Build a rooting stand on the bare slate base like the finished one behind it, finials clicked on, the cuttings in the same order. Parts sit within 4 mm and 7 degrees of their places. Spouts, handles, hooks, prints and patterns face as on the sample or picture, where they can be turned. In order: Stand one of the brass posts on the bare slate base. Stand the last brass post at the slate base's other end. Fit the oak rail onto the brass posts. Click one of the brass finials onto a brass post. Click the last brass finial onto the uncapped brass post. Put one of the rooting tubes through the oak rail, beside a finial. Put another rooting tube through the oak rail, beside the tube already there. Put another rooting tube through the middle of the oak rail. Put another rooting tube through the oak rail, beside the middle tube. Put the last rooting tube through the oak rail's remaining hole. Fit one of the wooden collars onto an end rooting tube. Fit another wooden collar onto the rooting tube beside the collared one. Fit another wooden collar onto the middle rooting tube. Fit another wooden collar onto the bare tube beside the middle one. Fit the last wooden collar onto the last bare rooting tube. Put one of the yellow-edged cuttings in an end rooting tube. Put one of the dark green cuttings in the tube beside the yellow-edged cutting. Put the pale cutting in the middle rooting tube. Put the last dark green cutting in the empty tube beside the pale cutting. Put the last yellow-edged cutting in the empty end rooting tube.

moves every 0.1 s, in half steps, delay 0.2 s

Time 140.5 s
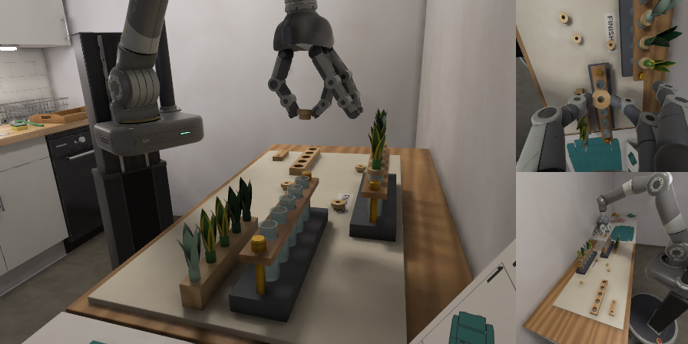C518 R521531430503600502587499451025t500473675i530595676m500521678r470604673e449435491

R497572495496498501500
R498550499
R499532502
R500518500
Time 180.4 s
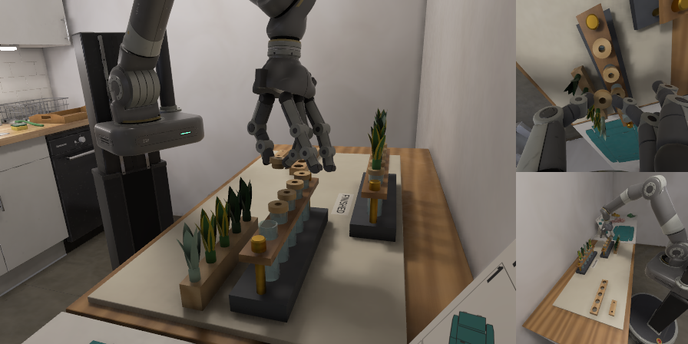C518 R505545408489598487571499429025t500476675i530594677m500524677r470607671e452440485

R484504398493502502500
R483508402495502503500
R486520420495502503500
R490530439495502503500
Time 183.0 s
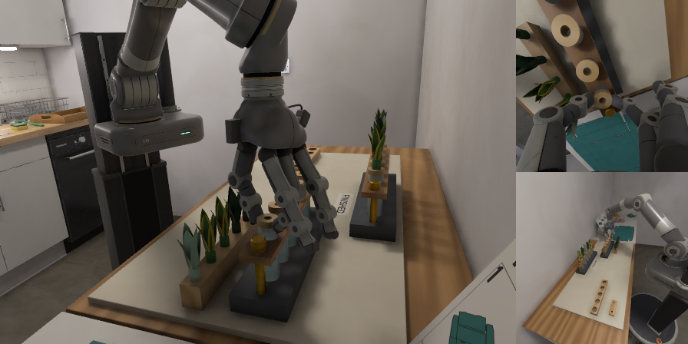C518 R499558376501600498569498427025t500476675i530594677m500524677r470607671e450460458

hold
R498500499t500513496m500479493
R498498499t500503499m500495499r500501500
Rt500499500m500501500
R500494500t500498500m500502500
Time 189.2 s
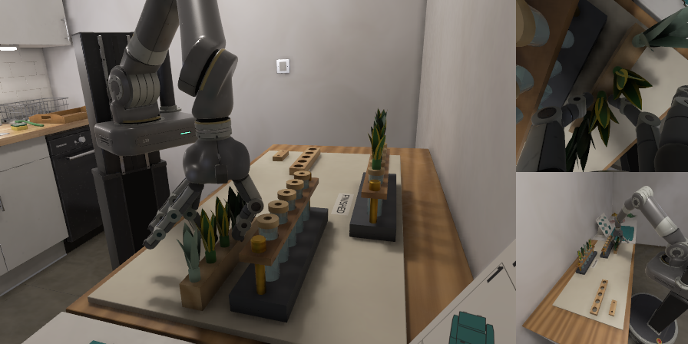C518 R479575397500600500401500487022t500474675i530623658m500519678r470624657e460451477

Rt500505500m500495500
Rt500506500m500499500
Rt500502499i500501499m500496498
Rt500504498i500498502m500491496r500495504
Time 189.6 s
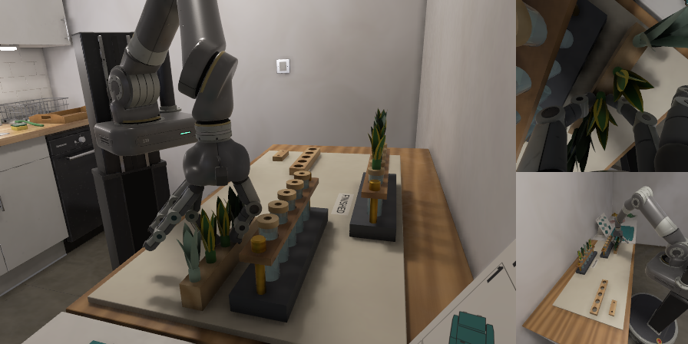C518 R479576397500600500401500487015t500478676i530623658m500516679r470624657e460451476

Ri500494505r500493506
R498498499t500505498i500492506m500491497r500493506
R500486500i500492506r500492506
R500470500i500496503r500492506
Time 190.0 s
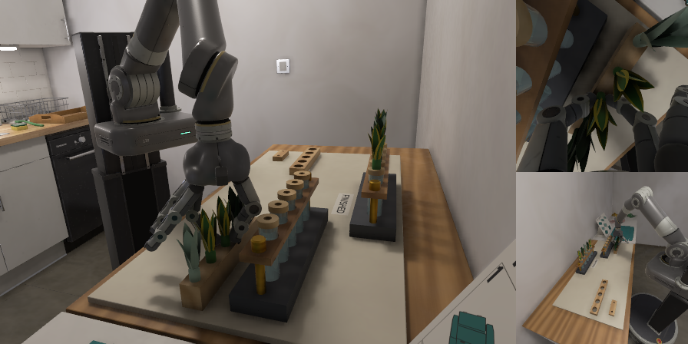C518 R479576397500600500401500487013t500478676i530619662m500515678r470620661e460451476

R500454500i500499500r500492506
R500442500r500492505
R499426502
R501412502499498502500
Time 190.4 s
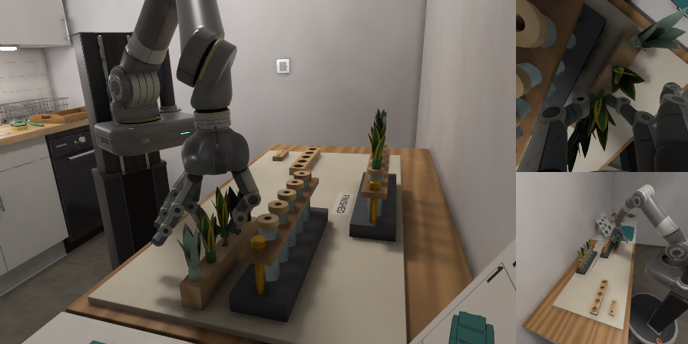C518 R479568397500600500401500487012t500479676i530608670m500514678r470611668e458447480

R505402503r500496502
R512404509r500495503
R519418515502498501500
R527434522
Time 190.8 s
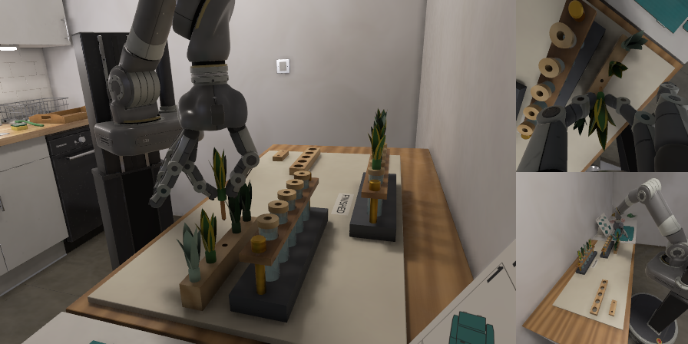C518 R480548398500600499401500486011t500479676i530605672m500514678r470605671e453439487

R541460532
R551482541
R563490550499498502500
R573490559
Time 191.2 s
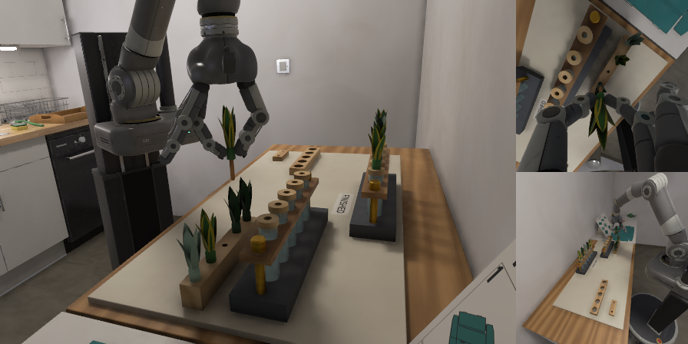C518 R488535404500600500401500485011t500479675i530605672m500513678r470601674e453437492

R578490565502498501500
R578490565502496501500
R573492559
R566498553
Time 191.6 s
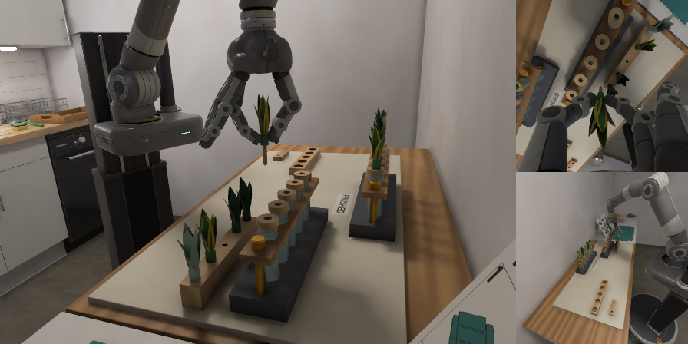C518 R504533417499600500401499483011t500479675i530605672m500513678r470601674e456436499

R549516540
R531532525
R515534512501498498500
R503526505
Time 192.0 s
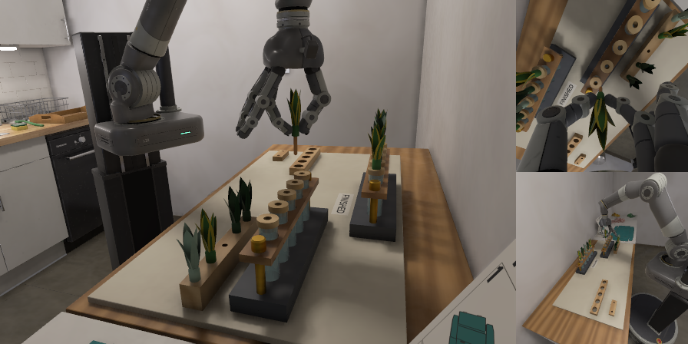C518 R517535428498600500402498482011t500479675i530605672m500513678r470601674e461438503

R500516500
R499510498500500500500
hold
R500500500
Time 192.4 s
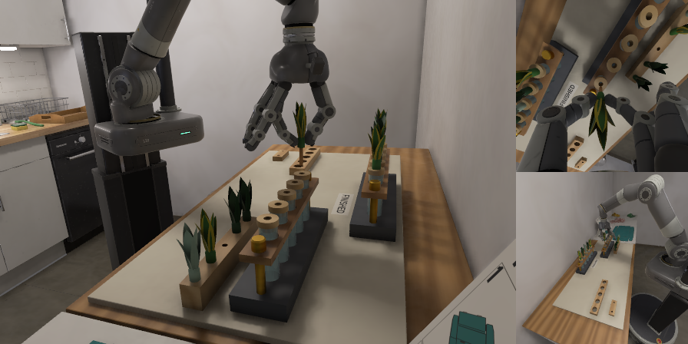C518 R518540429499600500402499482011t500479675i530605672m500513678r470601674e462439502

hold
hold
hold
R501502498498500499500
R501506498
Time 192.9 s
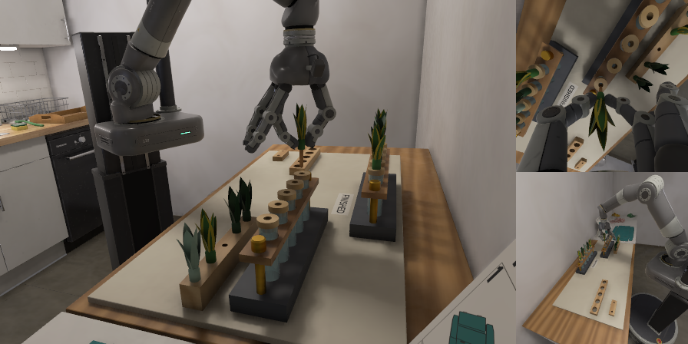C518 R518540429499600500402499482011t500479675i530605672m500513678r470601674e462439502

R500508500
R500510500
R498510499
R498510499
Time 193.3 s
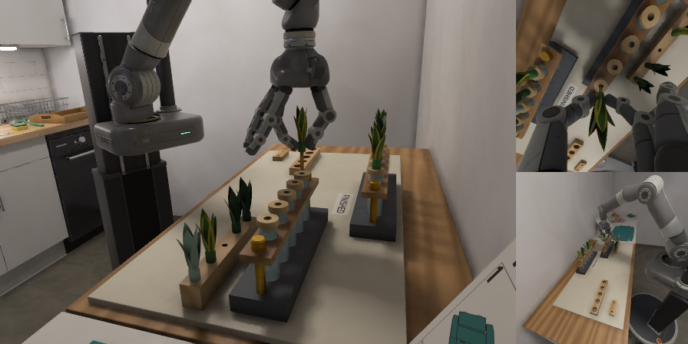C518 R519542428499600499402499482011t500479675i530605672m500513678r470601674e462439502

R500510500
R500510500
R500510500
R500510500
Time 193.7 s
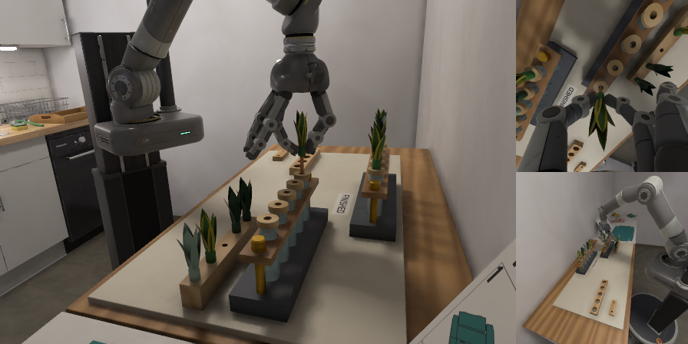C518 R519544428499600499402499482011t500479675i530605672m500513678r470601674e463440502

R500510500
R500510500
R500510500
R500510500
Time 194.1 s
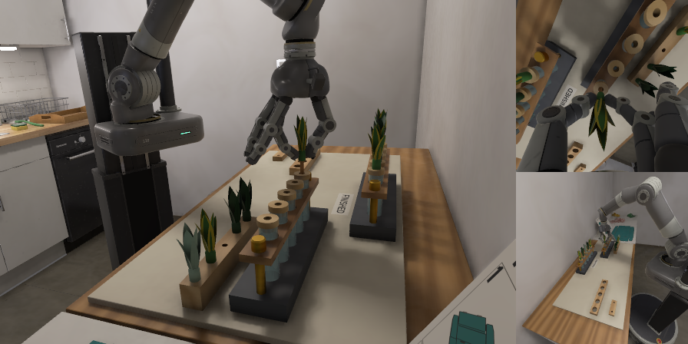C518 R519547428499600499402499482011t500479675i530605672m500513678r470601674e464441501

R500510500
R500508500
R500508500
R500510500
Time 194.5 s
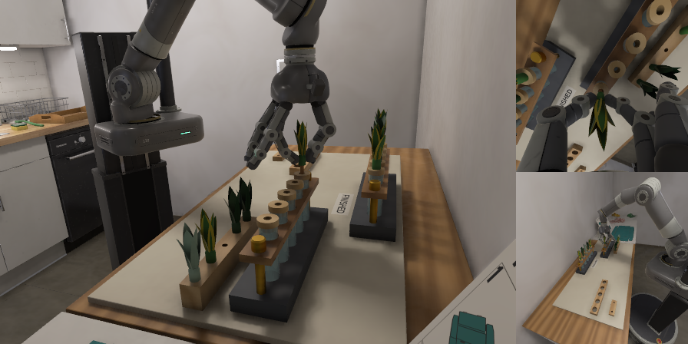C518 R519549428499600499402499482011t500479675i530605672m500513678r470601674e464441501

R500510500
R499510502
R498510501
R498510499
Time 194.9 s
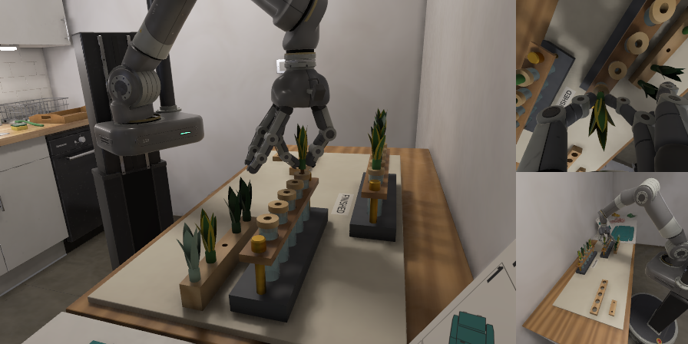C518 R519551428499600499402499482011t500479675i530605672m500513678r470601674e465442501

R500510500
R500510500
R500506500
hold
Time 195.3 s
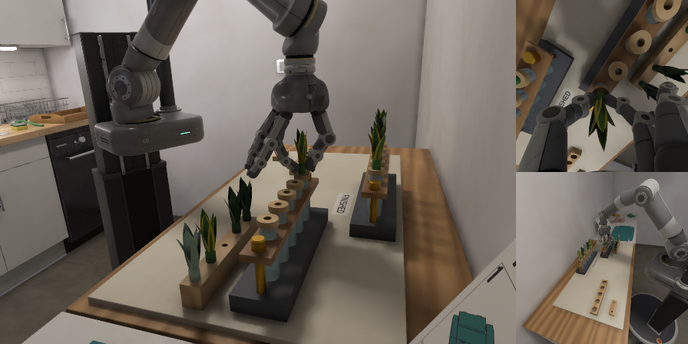C518 R519554428499600499402499482011t500479675i530605672m500513678r470601674e466442501

hold
Rt500502499i500503498m500497499
R500500500t500499500i500501500m500500501
R500498500t500498500m500502500
R500496500t500497500m500503500
R500486500t500496500i500501500m500504499
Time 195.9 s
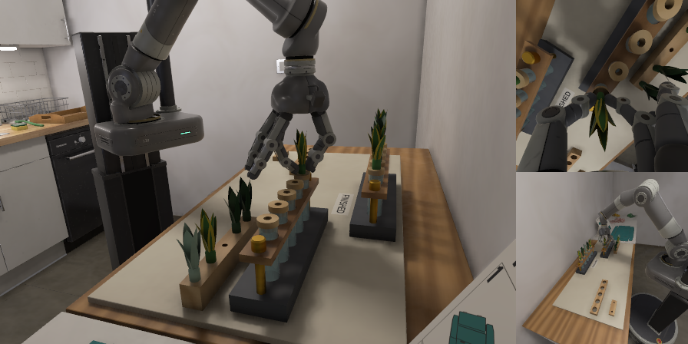C518 R519553428499600499402499482013t500478675i530605672m500514678r470601674e466442501

R500472500t500492500i500506496m500510500r500507496
R500452500t500484500i500512492m500518500r500515490
R498434499t500485500i500508495m500519500r500516490
R500422500t500490500i500513490m500514500r500515489
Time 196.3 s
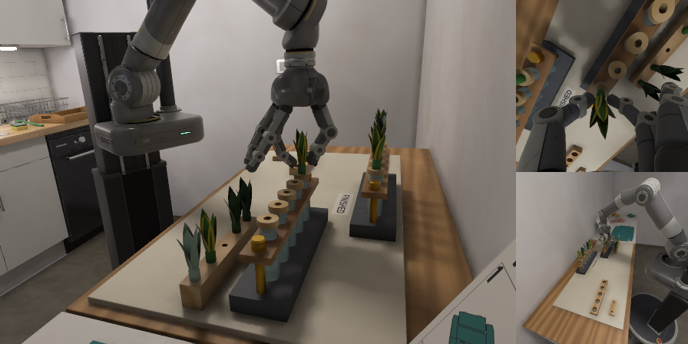C518 R519547428499600499402499482030t500471676i530609670m500524678r470607670e464441502

R496420499i500510492r500510492
R489432493502498501500i500508493r500505495
R477450485t500499500i500505495
R455472473506496502500r500503497
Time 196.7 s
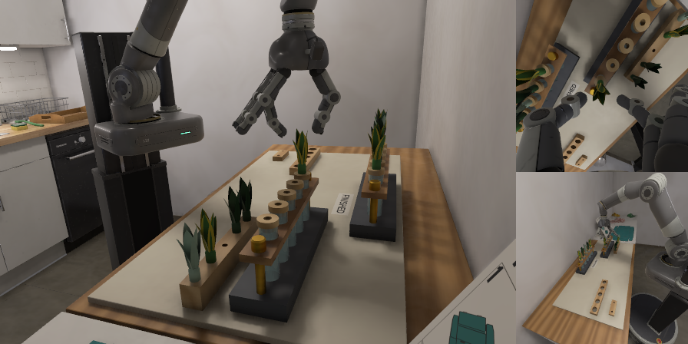C518 R518530428499600499402499481053t500461676i530622660m500537678r470619662e459436503

R433490463508496502500i500505496r500503497
R421504454508496500500r500503497
R417516453508494500500r500504497
R421530456508494502500
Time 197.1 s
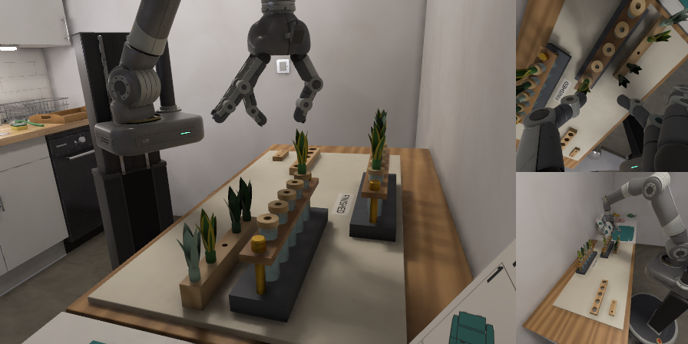C518 R504527420499600504402499478054t500461676i530622660m500537678r470616664e454435499

R429546458508496502500
R441562465508496502500r500505496
R457572476506494502500r500505496
R475568487504496501500r500504496
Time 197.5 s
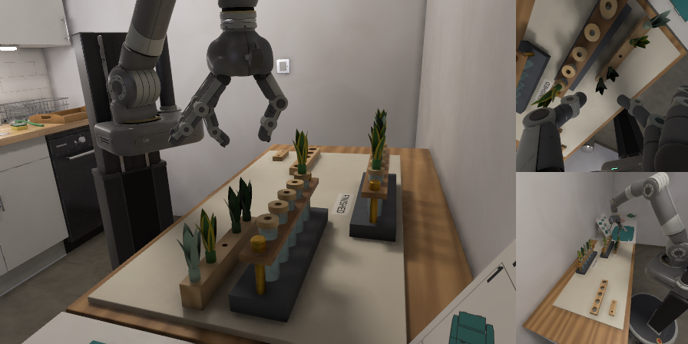C518 R488537411497599510403500474054t500461676i530623658m500537678r470621661e452437491

R489556493504498501500
R497540497r500503497
R500526500502498501500
R498514499
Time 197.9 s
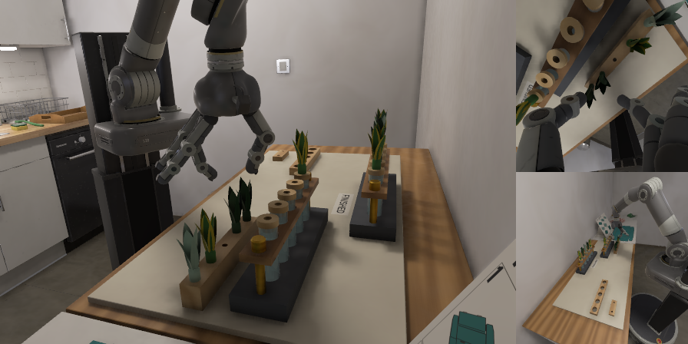C518 R485550409497599513404500472054t500461676i530623658m500537678r470621660e455442485

R498508499
R500504500
hold
hold
